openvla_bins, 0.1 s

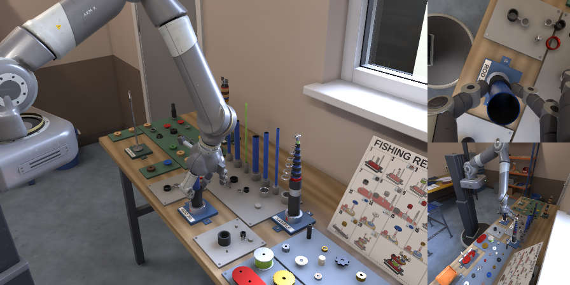R -52 142 1200, -22 73 64, 63 -40 67, 33, tips 0 -28 175, 30 107 171, 0 27 178, -30 95 176. Base. Camera 763, -4 -89 -46

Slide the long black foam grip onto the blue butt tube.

128 128 128 128 128 128 65 128 126 128 128 130 127 128 130 128 128 131 126 128 128 128
